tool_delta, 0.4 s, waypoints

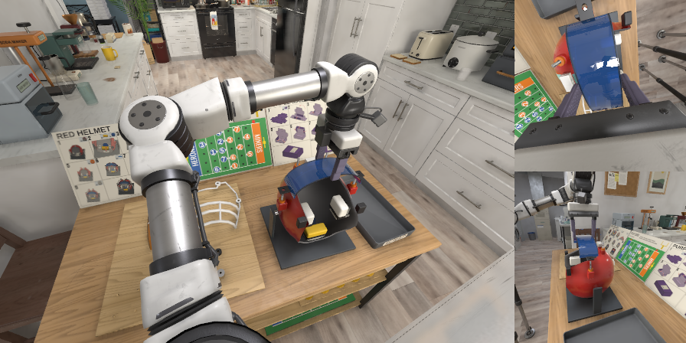R 181 370 420, 0 100 0, 28 0 -96, 69. Base. Head -25 43. Camera 702, 0 68 73, 100 0 0

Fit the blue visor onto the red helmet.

R499499503500500500490 B500500500 E499500
